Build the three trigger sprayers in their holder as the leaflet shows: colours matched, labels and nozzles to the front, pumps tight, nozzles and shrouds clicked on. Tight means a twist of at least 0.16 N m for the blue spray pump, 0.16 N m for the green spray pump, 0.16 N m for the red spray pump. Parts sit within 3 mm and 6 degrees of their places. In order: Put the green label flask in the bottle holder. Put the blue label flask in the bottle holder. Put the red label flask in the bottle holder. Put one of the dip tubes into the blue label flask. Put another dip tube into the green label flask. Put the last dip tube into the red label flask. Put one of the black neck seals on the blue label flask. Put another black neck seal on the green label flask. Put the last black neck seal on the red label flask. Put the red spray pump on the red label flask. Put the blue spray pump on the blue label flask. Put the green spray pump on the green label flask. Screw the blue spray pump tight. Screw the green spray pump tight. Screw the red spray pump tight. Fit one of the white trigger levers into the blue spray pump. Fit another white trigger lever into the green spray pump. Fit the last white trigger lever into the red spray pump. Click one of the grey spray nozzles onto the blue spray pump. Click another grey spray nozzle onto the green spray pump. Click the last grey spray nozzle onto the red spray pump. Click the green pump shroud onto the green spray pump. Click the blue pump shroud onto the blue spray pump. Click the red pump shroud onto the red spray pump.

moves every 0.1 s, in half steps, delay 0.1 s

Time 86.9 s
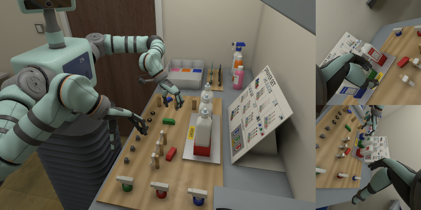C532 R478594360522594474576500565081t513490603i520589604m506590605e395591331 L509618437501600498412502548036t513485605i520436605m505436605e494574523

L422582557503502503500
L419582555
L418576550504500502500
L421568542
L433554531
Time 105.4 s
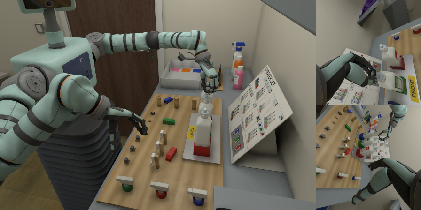C532 R478595360522594474576500565081t513490603i520589604m506590605e395591331 L548601438500600499449500586020t513477605i520443605m505445606e495568518

L496514504
L498512504
L499508501
L497508503
L497510503
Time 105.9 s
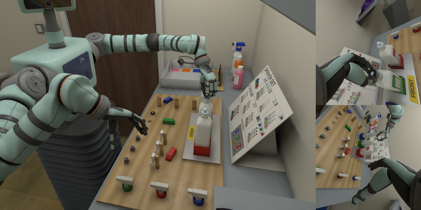C532 R478595360522594474576500565081t513490603i520589604m506590605e395591331 L548605438500600499449501586020t513477605i520443605m505445606e495570518

L498510504
L498506504
hold
hold
Lt500499500m500501500
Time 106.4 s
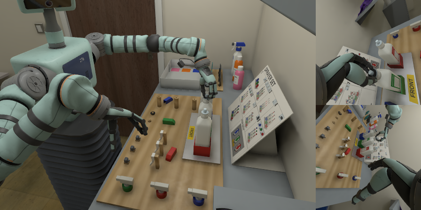C532 R478594360522594474576500565081t513490603i520589604m506590605e395591331 L548607438500600499448501586020t513477605i520443605m505445606e495571519

Lt501500500m500501500
Lt500501500i500499500m500499500
Lt500502500i500498500m500498500
Lt500502500i500497500m500497500
Lt500503500i500496500m500497500
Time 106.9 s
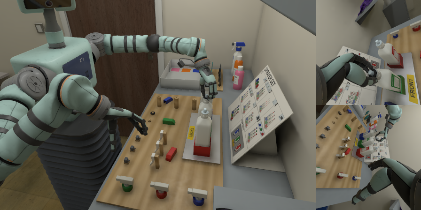C532 R478595360522594474576500565081t513490603i520589604m506590605e395591331 L548607438500600499448501586023t513479605i520442605m505444606e495571519

Lt500507500i500493500m500492500
Lt500505499i500496500
Lm500495499
hold
hold
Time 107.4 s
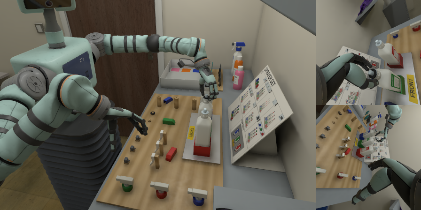C532 R478595360522594474576500565081t513490603i520589604m506590605e395591331 L548607438500600499448501586036t513485604i520436605m506436605e495571519

hold
L497492503
L497484503
L488474508
L474466516
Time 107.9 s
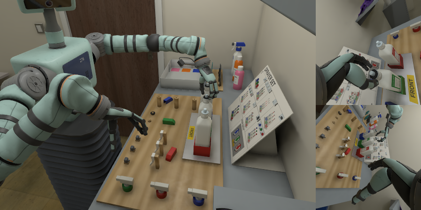C532 R478595360522594474576500565081t513490603i520589604m506590605e395591331 L547604438500600499449501586036t513485604i520436605m506436605e495570520

L454468530
L432482542
L421506556m500501500e487492582
L416530563
L418546564501502501500
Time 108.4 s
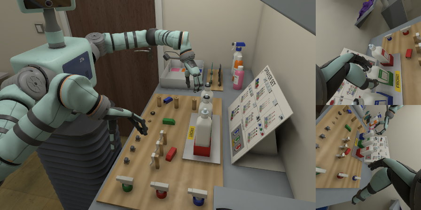C532 R478594360522594474576500565081t513490603i520589604m506590605e395591331 L532602448501600499448502586036t513485604i520436605m506436605e493567535

L421558564
L423564565
L425568563
L428572560
L428574560
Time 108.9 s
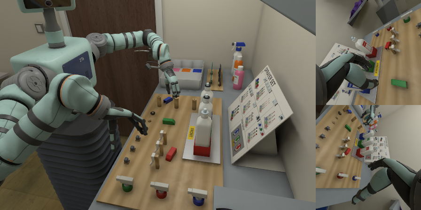C532 R478594360522594474576500565081t513490603i520589604m506590605e395591331 L509621467501600499449501586036t513485604i520436605m506437605e482574560

L431574560
L433574561
L438572556501500501500
L442566549
L455554540501500501500
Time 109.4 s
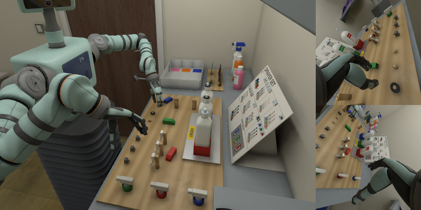C532 R478594360522594474576500565081t513490603i520589604m506590605e395591331 L493640481501600499449501586036t513485604i520436605m506437605e471581572

L470536529
L481518515
hold
L499500501
hold
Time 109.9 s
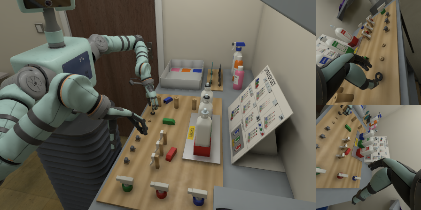C532 R478594360522594474576500565081t513490603i520589604m506590605e396591331 L487647487500600500449500586036t513485604i520436605m506437605e465584578

hold
hold
hold
hold
hold
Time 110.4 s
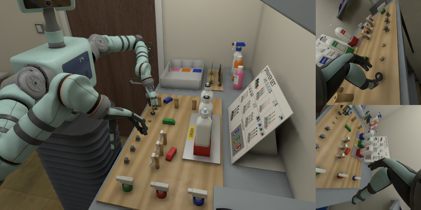C532 R478594360522594474576500565081t513490603i520589604m506590605e395591331 L487647487500600500449500586036t513485604i520436605m506437605e465584577

hold
L499498499
hold
hold
hold
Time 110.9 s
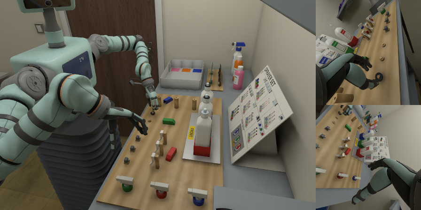C532 R478594360522594474576500565081t513490603i520589604m506590605e395591331 L487647486500600500449500586036t513485604i520436605m506437605e465584577

L499502501
L497508500
L497518500
L499524499
L500526500
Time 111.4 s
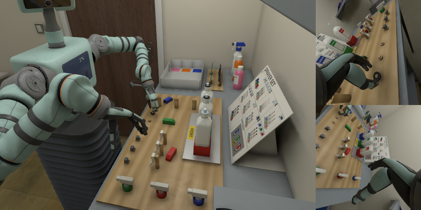C532 R478594360522594474576500565081t513490603i520589604m506590605e395591331 L487651486500600500449500586036t513485604i520436605m506437605e465587577

L499524501
L497516500
L499510501
hold
hold
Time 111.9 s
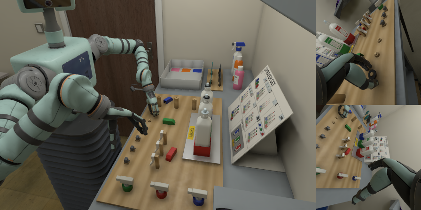C532 R478594360522594474576500565081t513490603i520589604m506590605e395591331 L488656486500600500449500586036t513485604i520436605m506437605e464591576

hold
Lt500495500i500505500m500504500
hold
Li500505500m500504500
Lt500497500i500505500m500504500
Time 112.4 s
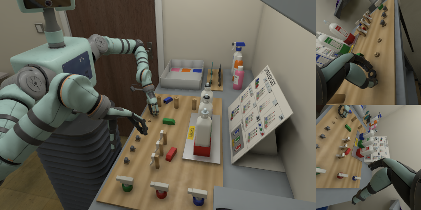C532 R478594360522594474576500565081t513490603i520589604m506590605e395591331 L488656486500600500449500586028t513481604i520440605m505440605e464591576

Lt500497500i500505500m500504500
Lt500497500i500505500m500504500
Lt500497500i500505500m500504500
Lt500501500i499500500m500504500
Lt500499500i499502499m500499500
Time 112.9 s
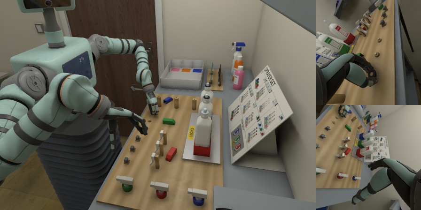C532 R478594360522594474576500565081t513490603i520589604m506590605e395591331 L488656486500600500449500586021t513479604i521446606m505445605e464591576

Lt500497499i499502499m500500499
L497496500m500499500
L497490500m500501500
L503478494500498500500
L512464486500496500500
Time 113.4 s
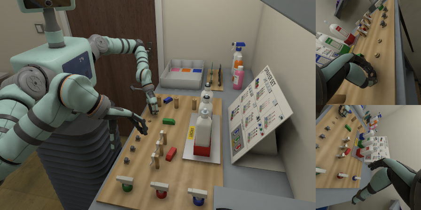C532 R478594360522594474576500565081t513490603i520589604m506590605e395591331 L488654485500600500448500586021t513479604i520446605m505445605e465590576

L521450469500494500500
L534436451500490500500
L544430439500486500500
L548426429500486500500
L551426423500486500500
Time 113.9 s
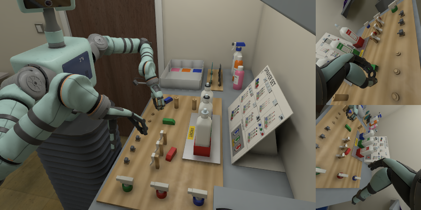C532 R478594360522594474576501565081t513490603i520589604m506590605e396591331 L497639473500600500441500581021t513479604i520446605m505445605e474587568

L553426425500484500500
L553428425499484499500
L553430422499484499500
L554430424499484499500
L556432422500486497500
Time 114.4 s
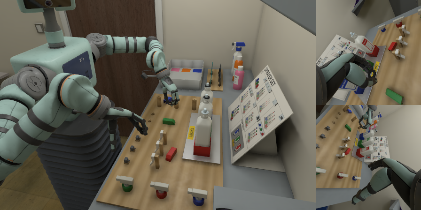C532 R478594360522594474576501565081t513490603i520589604m506590605e395591331 L512620451499600500430499571021t513479604i520446605m505445605e489580545

L557438421500484497500
L559442419499484499500
L560444418499484499500
L562448417499482499500
L560458418497482497500
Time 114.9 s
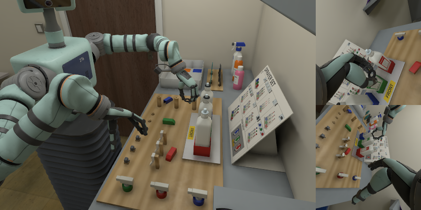C532 R478595360522594474576501565081t513490603i520589604m506590605e395591331 L530603426498600501419498558021t513479604i520446605m505445605e494568511

L556466422499484496500
L544476439499486496500
L529486461499490496500
L519494482499494496500
hold
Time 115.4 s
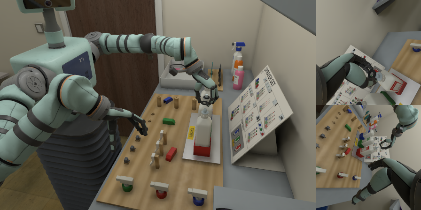C532 R478595360522594474576500565081t513490603i520589604m506590605e395591331 L540597410498600501413498549021t513479604i520446605m505445605e489564490

L501498504
hold
L498498504499500499500
hold
hold
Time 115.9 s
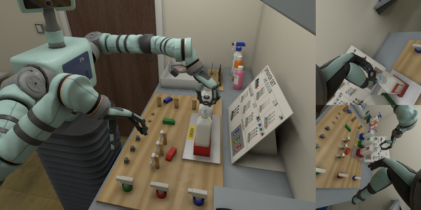C532 R478595360522594474576500565081t513490603i520589604m506590605e395591331 L541598410500600500413500549021t513479604i520446605m505445605e488564489

hold
hold
hold
hold
L498496504
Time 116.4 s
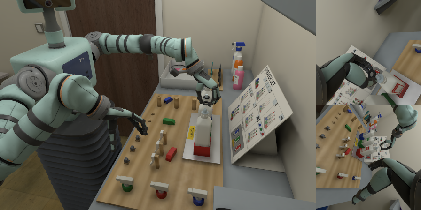C532 R478595360522594474576500565081t513490603i520589604m506590605e395591331 L541598410500600500413500549021t513479604i520446605m505445605e488564489

hold
hold
L497500506
L497506506
L496514504500500497500
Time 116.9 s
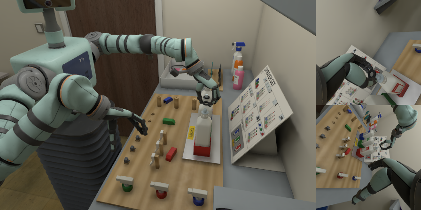C532 R478595360522594474576500565081t513490603i520589604m506590605e395591331 L541598411500600500413500549021t513479604i520446605m505445605e489564489

L496520504
L496518504500500497500
L497514503
L497510503
L497508503
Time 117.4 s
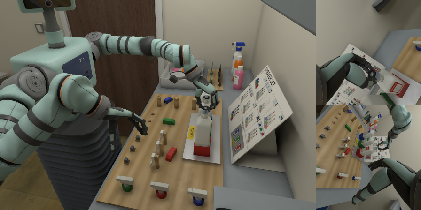C532 R478595360522594474576500565081t513490603i520589604m506590605e395591331 L541604411502600500413501549021t513479604i520446605m505445605e489567490

L497510503
L497510503
L498508504
L498504504
hold
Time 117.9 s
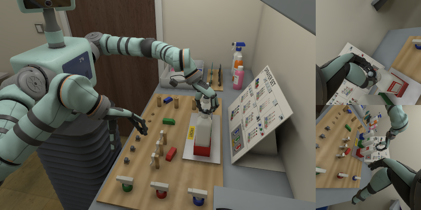C532 R478595360522594474576500565081t513490603i520589604m506590605e395591331 L541607411502600500413501549021t513479604i520446605m505445605e489569491

L497498503
hold
hold
R501510504497494497500t500502501i500495501m500497500 Lt500498500
R506526506494488494500t500508501i500489501m500492500 Lt500499500i500501500
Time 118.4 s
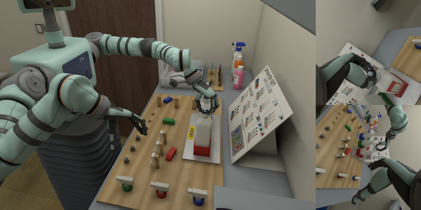C532 R478595360523594474575500566081t513490603i520589604m506590605e395591331 L541607411502600500413501549021t512479604i520446605m505445605e489569491

R510546507490482490500t500512501i500486501m500488500 Lt500501500i500499500m500499500
R515568510486474486500t500512501i500488500m500488500 Lt500501500i500498500m500498500
R518586513485466481500i500489500m500488500e494610552 Lt500502500i500498500m500497500
R521598513485464478500t500505499i500489500m500488500e490616568 Lt500503500i500497500m500497500
R522604512485464476500t500503498i500489500m500488500e485606575 Lt500506500i500493500m500493500
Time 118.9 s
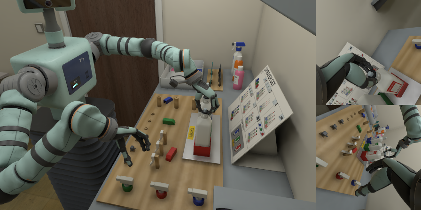C532 R483616362544585472554499584053t513504605i520568606m505571605e394617343 L541607411502600500413501549026t512482604i520443605m506442605e489569491

R521600510485464476500t500507499i500495500m500490500e484590576 Lt500504500i500493500
R518592510488466478500t500510500i500496500m500495500e487568568 L497488506500502500500t500502500
R517578509491470479500t500511500m500497500e492548555 L497476508501504499500
R511556506493478484500t500509499i500493499m500494499e496530540 L492464521503508497500
R507532504496486490500t500501500i500499500m500499500 L488454542506514497500
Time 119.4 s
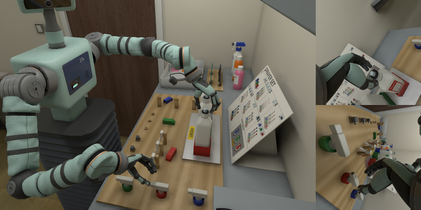C532 R490640364567572481527499596031t513516604i520560605m505561605e390634359 L540603413503600502414502552036t512485604i520437605m506437605e490567493

R503512506t500501500m500499500 L483454572507520496500
R498502504499498499500t500501500m500502500 L476462597509522495500e521482601
R498496504m500501500 L473472614510522496500
Rt500501500 L473482620509520497500
L473488620507518496500
